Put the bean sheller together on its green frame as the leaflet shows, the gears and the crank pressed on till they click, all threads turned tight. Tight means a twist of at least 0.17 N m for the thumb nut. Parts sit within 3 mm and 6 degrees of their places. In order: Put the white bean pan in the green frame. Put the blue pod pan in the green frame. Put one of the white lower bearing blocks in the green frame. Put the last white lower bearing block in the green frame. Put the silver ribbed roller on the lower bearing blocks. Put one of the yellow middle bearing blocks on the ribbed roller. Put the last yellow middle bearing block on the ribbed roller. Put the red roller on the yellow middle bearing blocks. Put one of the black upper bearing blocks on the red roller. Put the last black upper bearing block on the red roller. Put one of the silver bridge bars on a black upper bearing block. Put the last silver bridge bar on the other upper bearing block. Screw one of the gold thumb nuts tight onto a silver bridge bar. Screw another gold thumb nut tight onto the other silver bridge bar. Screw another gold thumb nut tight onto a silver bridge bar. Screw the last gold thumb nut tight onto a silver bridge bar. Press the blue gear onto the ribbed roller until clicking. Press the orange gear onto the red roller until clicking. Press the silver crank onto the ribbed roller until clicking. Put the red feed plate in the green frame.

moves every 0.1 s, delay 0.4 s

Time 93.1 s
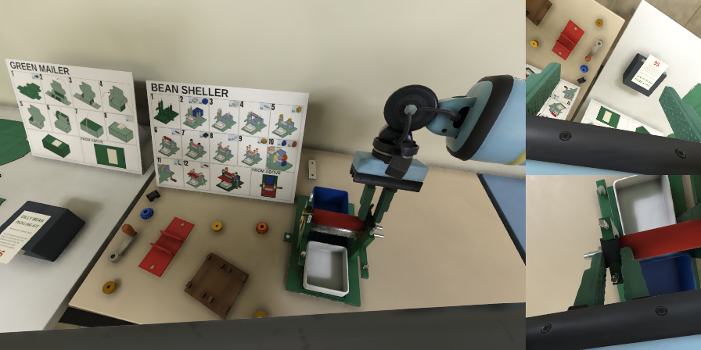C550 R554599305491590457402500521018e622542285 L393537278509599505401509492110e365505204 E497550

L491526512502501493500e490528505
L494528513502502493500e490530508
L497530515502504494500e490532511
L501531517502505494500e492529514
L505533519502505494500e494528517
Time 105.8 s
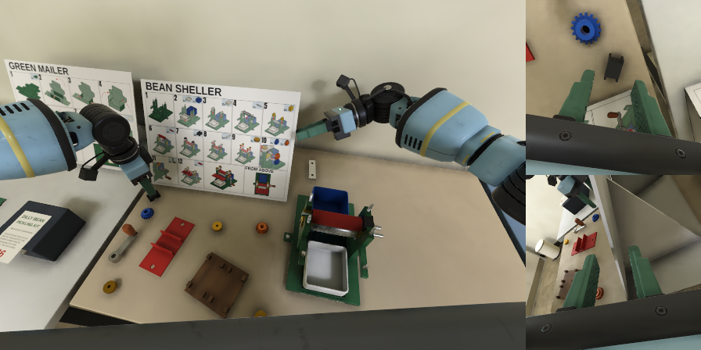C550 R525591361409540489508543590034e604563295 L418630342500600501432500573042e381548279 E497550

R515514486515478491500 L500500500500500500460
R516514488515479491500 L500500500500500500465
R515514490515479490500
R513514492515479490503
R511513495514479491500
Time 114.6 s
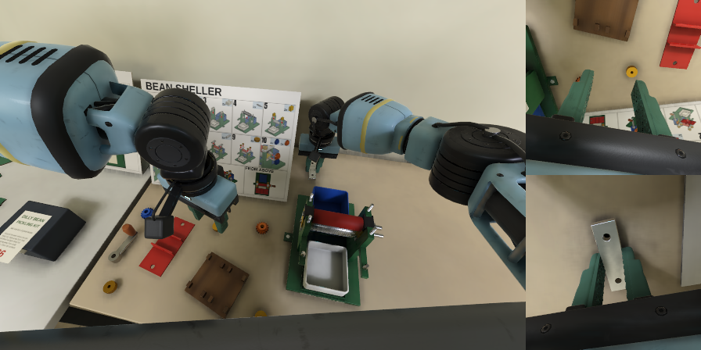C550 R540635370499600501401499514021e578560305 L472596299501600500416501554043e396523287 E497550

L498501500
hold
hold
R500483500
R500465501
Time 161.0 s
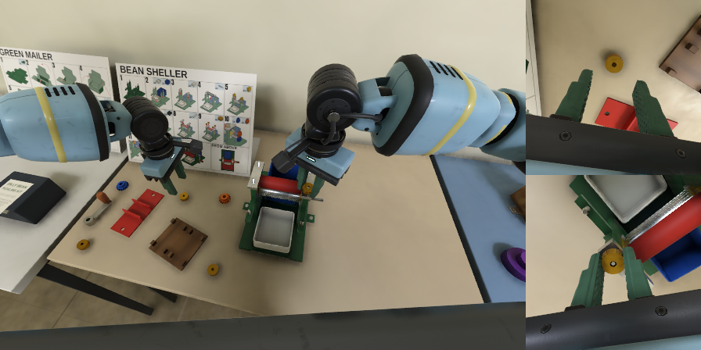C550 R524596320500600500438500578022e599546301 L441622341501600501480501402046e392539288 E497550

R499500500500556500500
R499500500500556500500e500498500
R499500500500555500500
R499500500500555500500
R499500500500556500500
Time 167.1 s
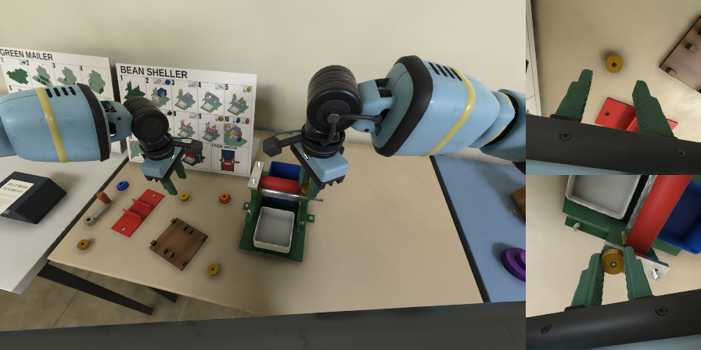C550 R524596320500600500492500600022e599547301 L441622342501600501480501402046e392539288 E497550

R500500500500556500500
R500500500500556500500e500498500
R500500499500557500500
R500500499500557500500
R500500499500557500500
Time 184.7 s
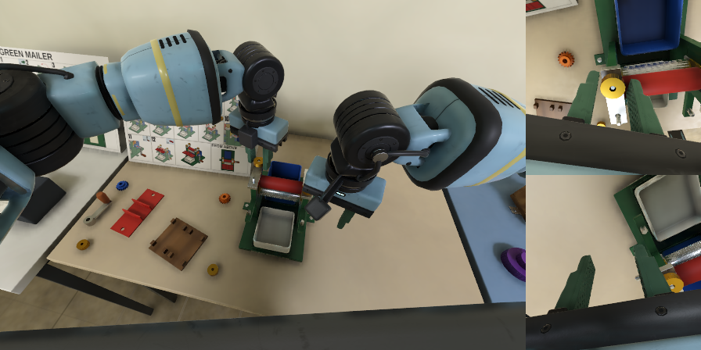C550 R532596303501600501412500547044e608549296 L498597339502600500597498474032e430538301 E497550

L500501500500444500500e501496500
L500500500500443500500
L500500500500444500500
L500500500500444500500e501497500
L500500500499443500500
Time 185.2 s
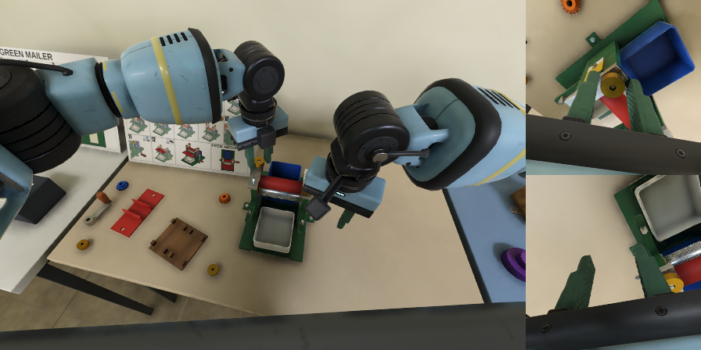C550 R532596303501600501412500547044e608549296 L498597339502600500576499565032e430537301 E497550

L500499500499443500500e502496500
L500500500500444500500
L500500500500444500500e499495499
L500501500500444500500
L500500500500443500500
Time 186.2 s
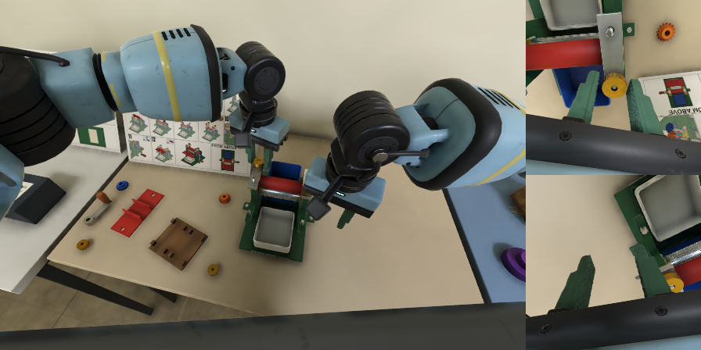C550 R532596303501600501412500547044e608549295 L498597339501600500402501519032e431533300 E497550

L500499500500440500500
L499501500499441500500e502493499
L500500500499445500500
L500500500500461500500
L500500500500479500468
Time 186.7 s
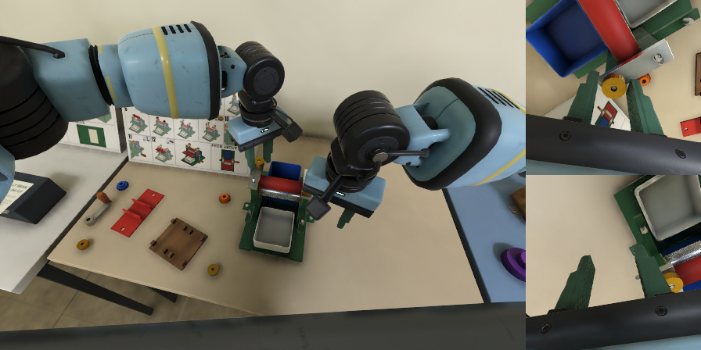C550 R532596303501600501412500547044e608549296 L498597340502600500431501428032e432531300 E497550

L500500500500491500500
L500500500
hold
hold
hold
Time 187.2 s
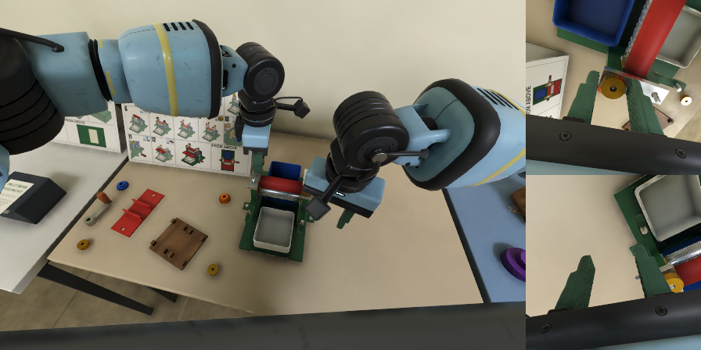C550 R532596303501600501412500547044e608549296 L498597340502600499496500400025e432528300 E497550

L500500500500524500500
L500500500500547500500e499505501
L500500500500555500500
L500500500501556500500e499504501
L500500500500556500500
L501500500500555500500e499504500
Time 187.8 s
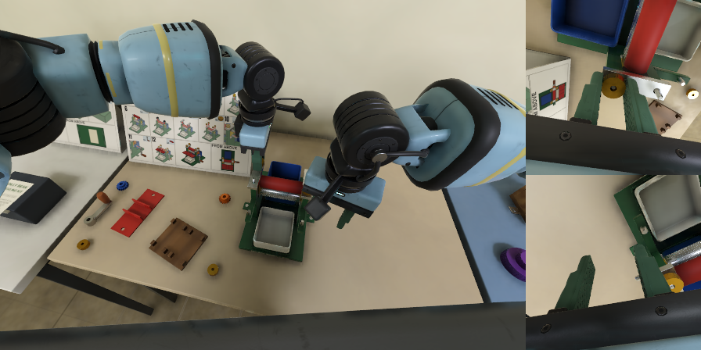C550 R532596303501600501412500547044e608549295 L498597339502600499463500407024e432529300 E497550

L501500500500555499500
L501500500500556500500e499504500
L500500500500556500500
L500500500500556499500e497503500
L501500500500556500500
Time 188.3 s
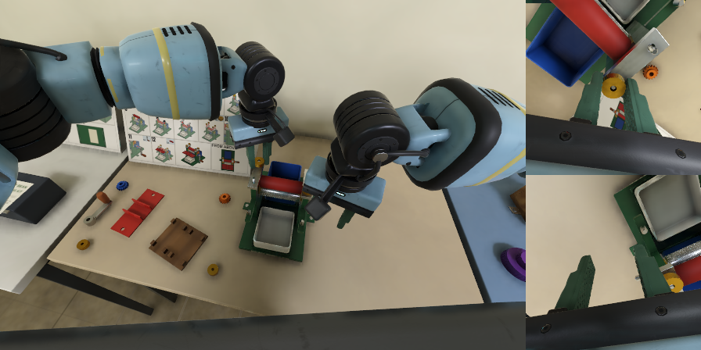C550 R532596303501600501412500547044e608549296 L498597340502600500401501486024e431532300 E497550

L501500500500556500500
L501500500500556499500e499503500
L501500500500556500500
L501500500500556500500
L501500500500556499500e498502500
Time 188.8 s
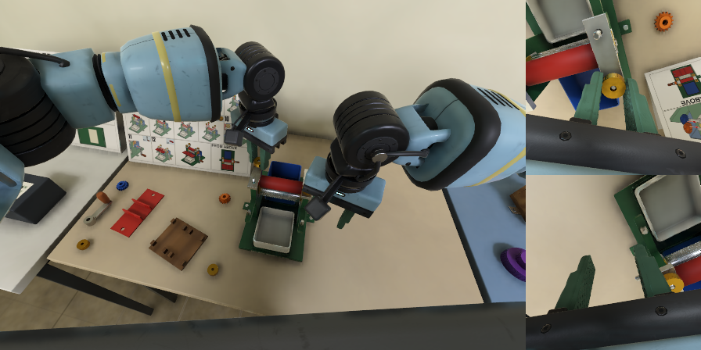C550 R532596303501600501412500547044e608549295 L498597339502600500448501586024e431535301 E497550

L501500500500556499500
L501500500501556500500
L501500500501556500500e499502500
L501500500500556500500
L501500500500556500500
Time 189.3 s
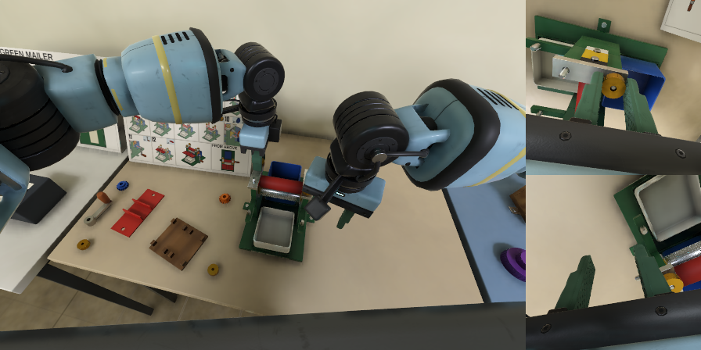C550 R532596303501600501412500547044e608549296 L498597339502600499539500592024e431536301 E497550

L501499500500556499500e499501500
L501499500500556499500
L501499500500556500500
L501499500500556500500e500501500
L501499500500552499500
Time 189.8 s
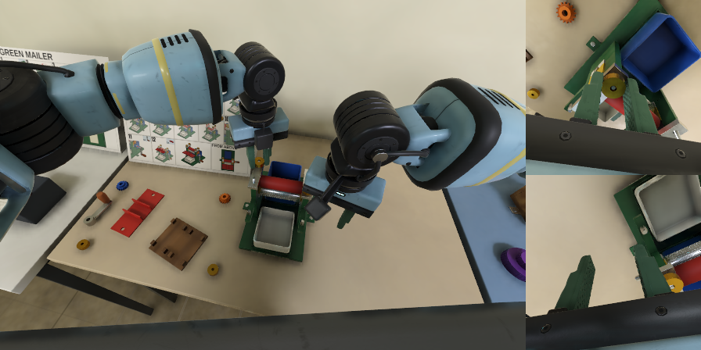C550 R532596303501600501412500547044e608549295 L498597339501600500600499500024e431538301 E497550

L501499500500533499500
hold
hold
hold
L501499500500500500510
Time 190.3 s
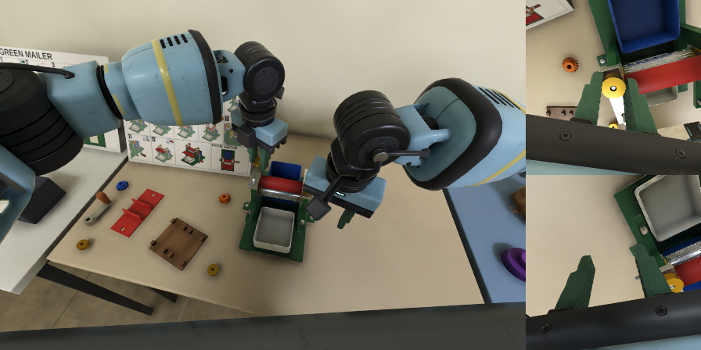C550 R532596303501600501412500547044e608549295 L497597339501600499569499428024e430539301 E497550

L501499500500500500508
hold
hold
L500501500500487499500
L500501500500464499500e499497500
L499500500500449500500
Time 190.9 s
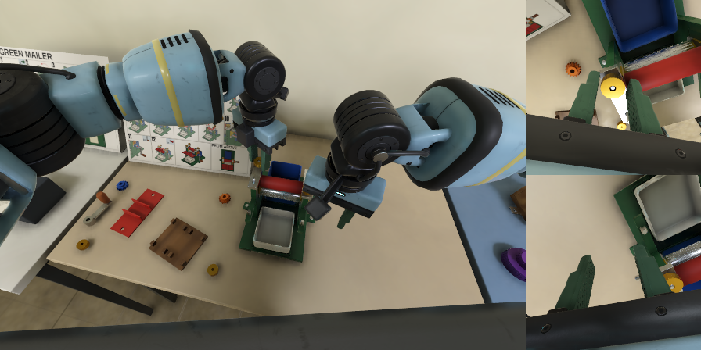C550 R532596303501600501412500547044e608549295 L498597339501600500568499427032e431539301 E497550

L500499500500444500500
L500500500500443500500e501498500
L500501500499444500500
L500500501500444500500e502496500
L500501500500444500500
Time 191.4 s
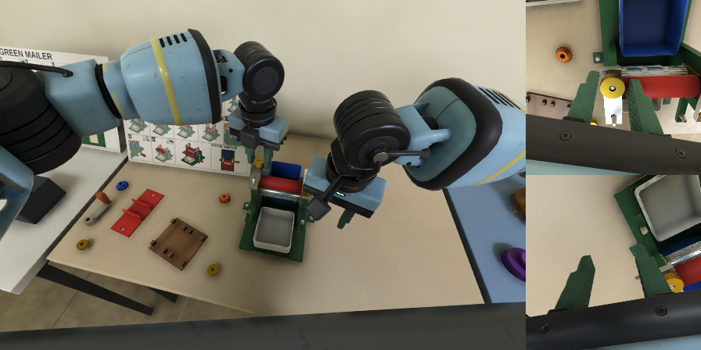C550 R532596303501600501412500547044e608549295 L498597339502600500597498474032e430538301 E497550

L500499500500444500500
L500500500499443500500e502497500
L500500500499443500500
L500500500500443500500
L499500500500444500500e500496500
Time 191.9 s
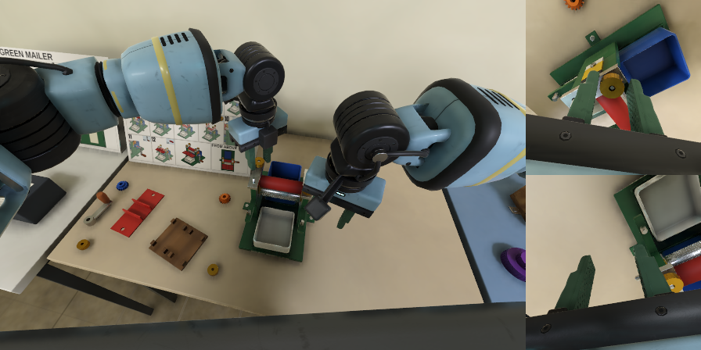C550 R532596303501600501412500547044e608549296 L498597340502600500561499579032e430537301 E497550

L499500500500444500500
L500500500500443500500e500494499
L500500500500444500500
L500499500500444500500
L500500500499443499500e501496500
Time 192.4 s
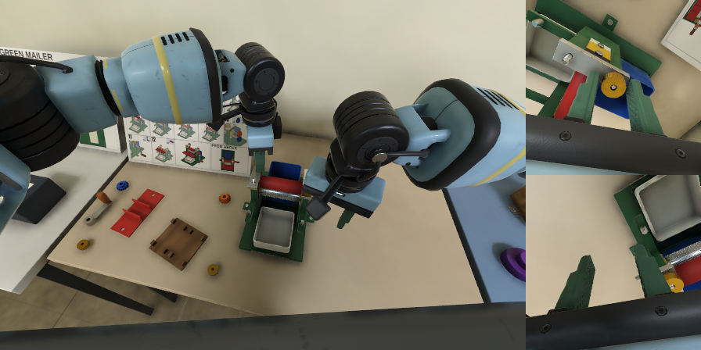C550 R532596303501600501412500547044e608549295 L498597340502600500470500595032e431535301 E497550

L500500500500443499500
L500500500500443500500
L500501500499442500500e501494499
L500500500499441500500
L500499500500440500500
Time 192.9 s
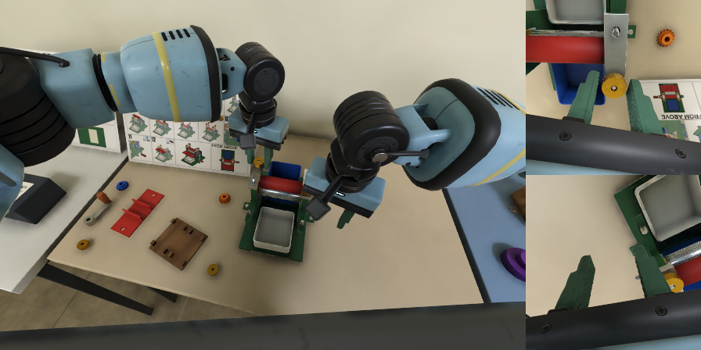C550 R532596303501600501412500547044e608549296 L498597340502600500402502519032e431533300 E497550

L500500500500441500500
L499501500500441500500e501493499
L499500500500452500500
L500499500500470500468
L501500500500486500500
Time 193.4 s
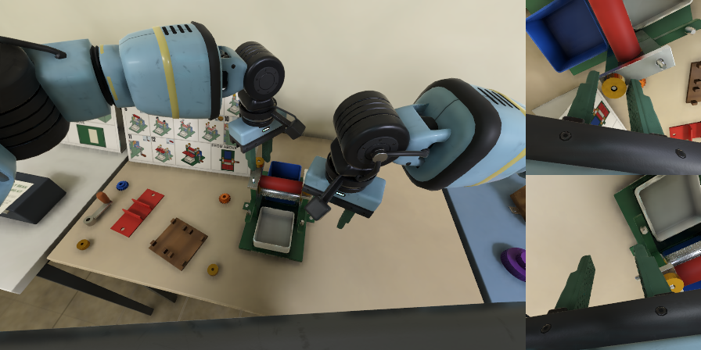C550 R532596303501600501412500547044e608549296 L498597340502600500448501415032e432531300 E497550

L500500500500495500500
hold
hold
hold
L500500500500524500500
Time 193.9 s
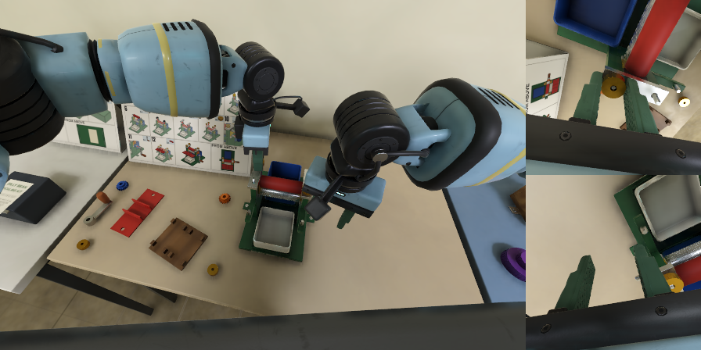C550 R532596303501600501412500547044e608549296 L498597340502600500497500400024e432529300 E497550

L501500500500547500500e499503500
L501500500500555500500
L501500500500556500500
L500500500500556500500e499506501
L501500500500556500500
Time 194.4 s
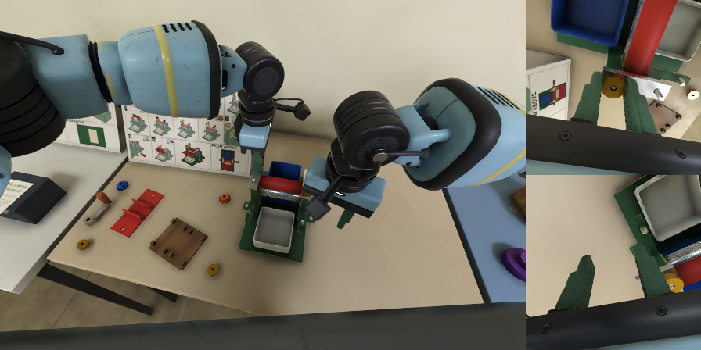C550 R532596303501600501412500547044e608549295 L498597339502600500454500411024e432530300 E497550

L501500500500556500500e499503500
L501500500500556499500
L501500500500556499500
L501500500500556500500e500503500
L501500500500556500500
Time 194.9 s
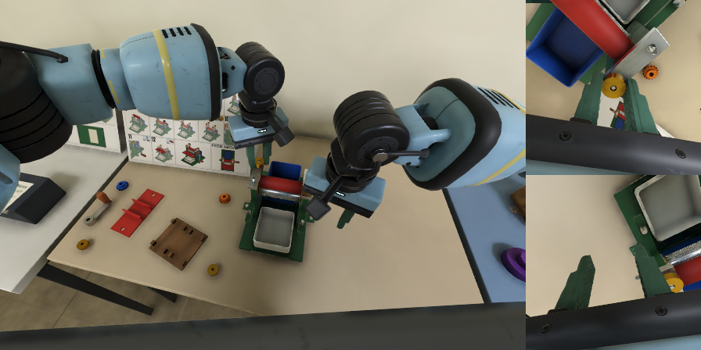C550 R532596303501600501412500547044e608549295 L498597339501600500400501497024e432532300 E497550

L501500500500556499500e499502500
L500500500500556499500
L500500500500556500500
L501500500500555500500e499503500
L501500500500555500500
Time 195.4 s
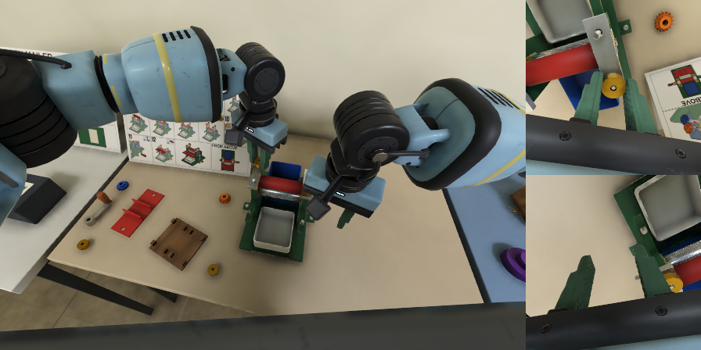C550 R532596303501600501412500547044e608549296 L498597340502600500440501580024e431535301 E497550

L501500500500556500500e498502499
L501500500500556500500
L501500500500556500500e498502499
L501500500500556499500
L501500500500556499500e499501500
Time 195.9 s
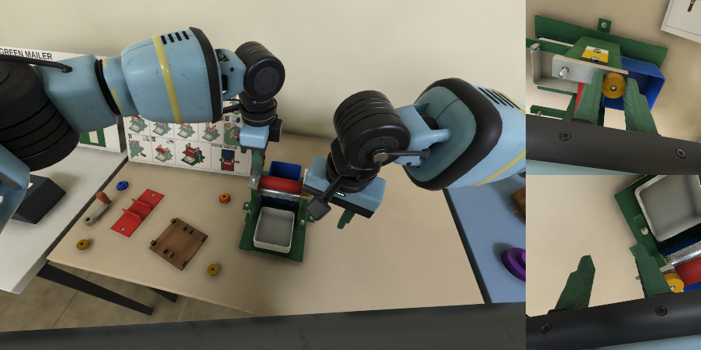C550 R532596303501600501412500547044e608549295 L498597339501600499540500592024e431536301 E497550

L501500500501556499500
L501500500501556499500
L501500500500556500500e500502500
L501500500500556500500
L501500500500552500500
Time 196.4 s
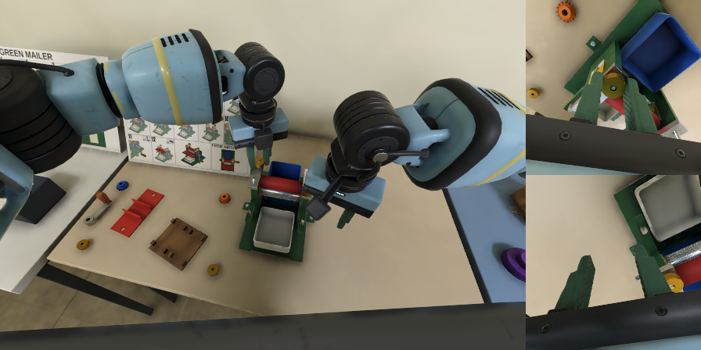C550 R532596303501600501412500547044e608549295 L497597339501600500599499511024e431538301 E497550

L501500500500533500500
Le501498500
hold
hold
L501500500500500500510
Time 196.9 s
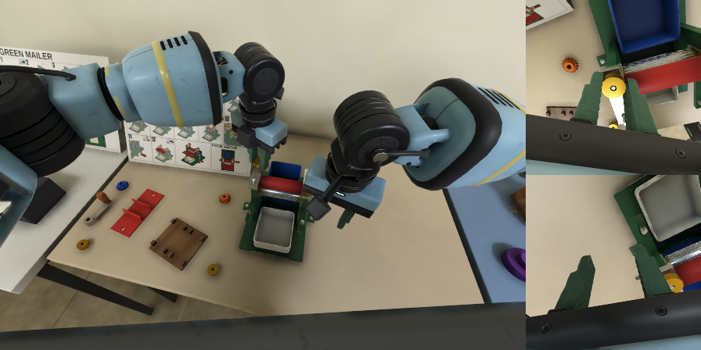C550 R532596303501600501412500547044e608549295 L497597339501600500568499427024e430539301 E497550

L501500500500500500508
hold
hold
L500500500500496500500
L500500500500476500500
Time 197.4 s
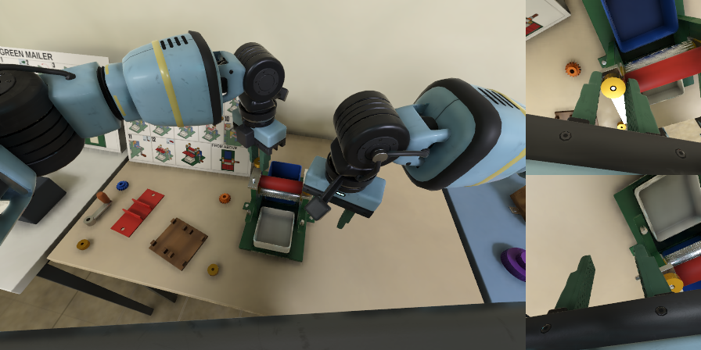C550 R532596303501600501412500547044e608549295 L498597339502600500568499427032e431539301 E497550

L500500500500455500500e498498499
L499500500500446500500
L499500500500443500500e500497500
L500500500500443500500
L501499501500444500500
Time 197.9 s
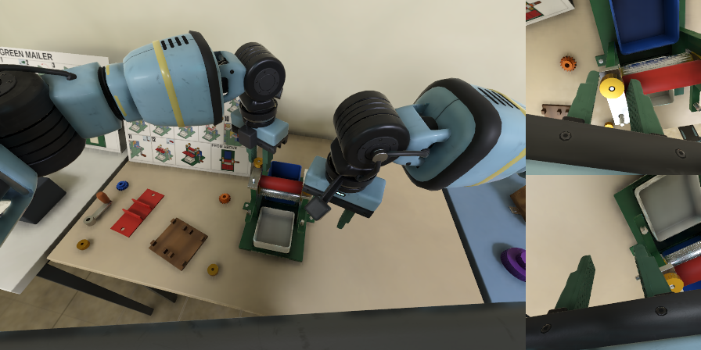C550 R532596303501600501412500547044e608549295 L498597339502600500589498455032e431539301 E497550

L501500500500444500500e499497499
L500500500500443500500
L499500500500443500500e500496500
L500501500499443500500
L500500500500444500500e500495499
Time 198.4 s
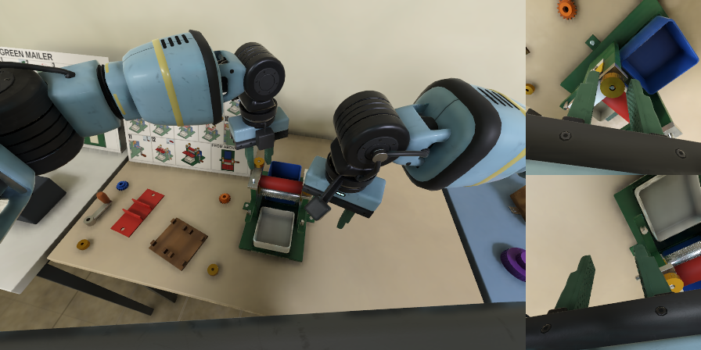C550 R532596303501600501412500547044e608549295 L498597339502600500576499565032e431537301 E497550

L500499500500444500500
L500499500500443500500
L500501500500443499500e500497500
L500500500500444500500
L499500500499444500500
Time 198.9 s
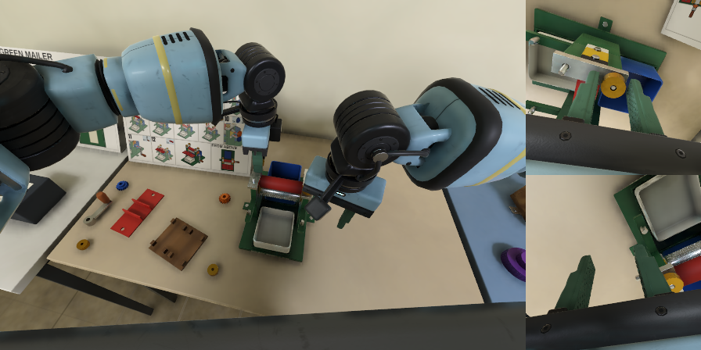C550 R532596303501600501412500547044e608549296 L498597340501600500491500600032e431536301 E497550

L500501500499444500500e500495499
L500500500500443500500
L500500500500443500500
L500500500500442500500e500496499
L499500500500444500500
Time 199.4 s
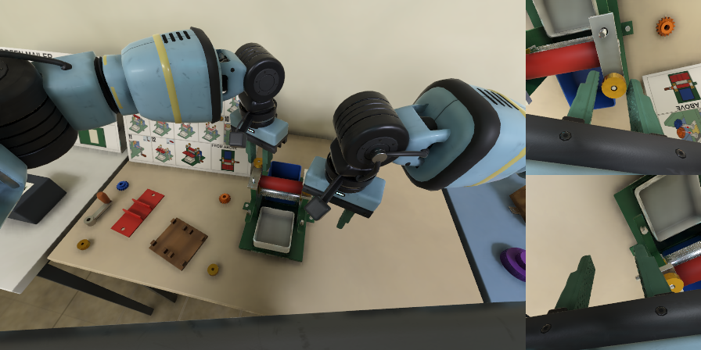C550 R532596303501600501412500547044e608549296 L498598340502600499408502540032e431534301 E497550

R500500500 L500500500500455500500
L500501500500468500468
L500500500500483500500e501497500
hold
hold
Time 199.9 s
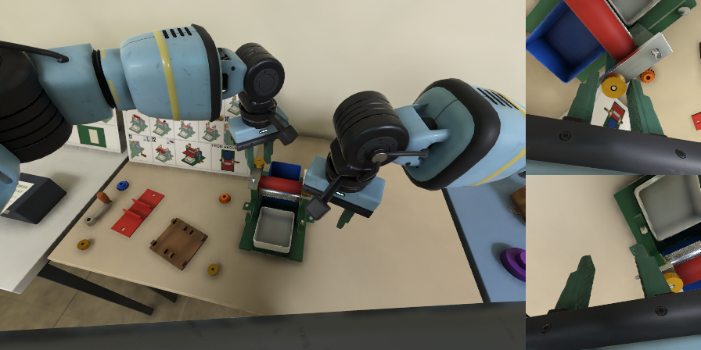C550 R532596303501600501412500547044e608549296 L498598340502600500418501443032e431532301 E497550

L500499500500506500500
L501499500500527500500
L501499500500547499500e498503500
L501499500500555499500
L501499500500556500500
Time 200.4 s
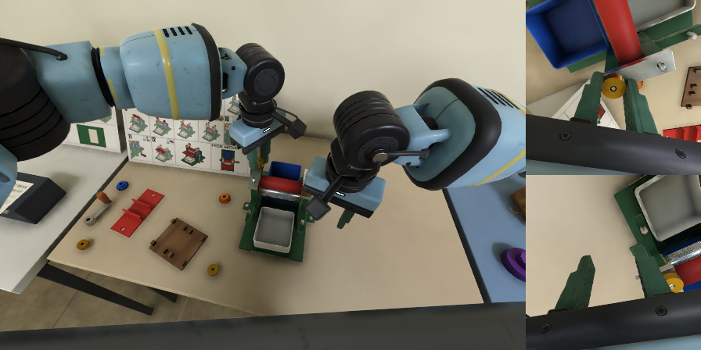C550 R532596303501600501412500547044e608549295 L498598339501600500421501438024e432531300 E497550

L501499500500556500500e499503500
L501499500500557500500
L501499500500557500500e500502500
L501499500500557500500
L501499500500557499500
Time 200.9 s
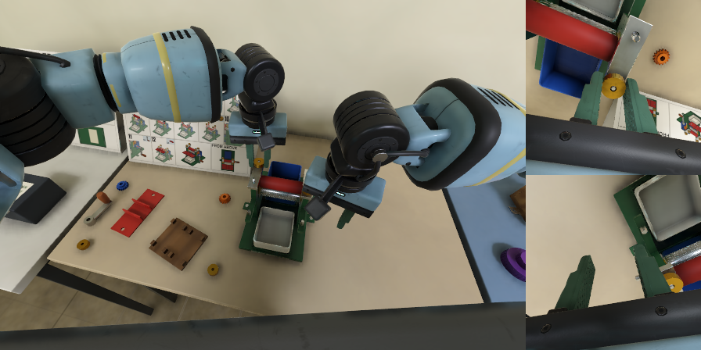C550 R532596303501600501412500547044e608549295 L498598339502600500403502525024e431534301 E497550

L501499500500556499500e499502500
L501499500501557500500
L501499500501557500500
L501499500500557500500e500502500
L501499500500557500500
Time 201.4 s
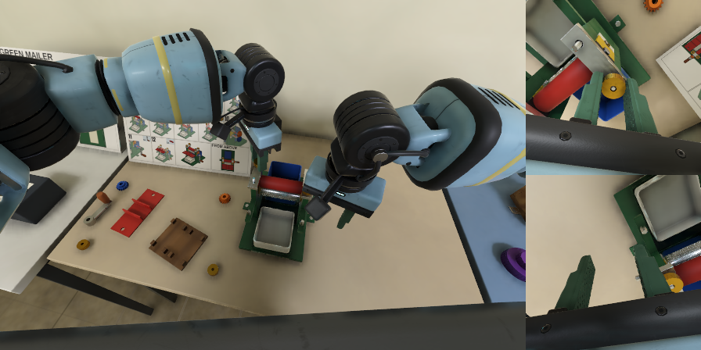C550 R532596303501600501412500547044e608549296 L498598339502600499487501599024e431536301 E497550

L501499500500556500500
L501499500500556499500e499501500
L501499500500557499500
L501499500501557500500
L501499500501557500500e500501500
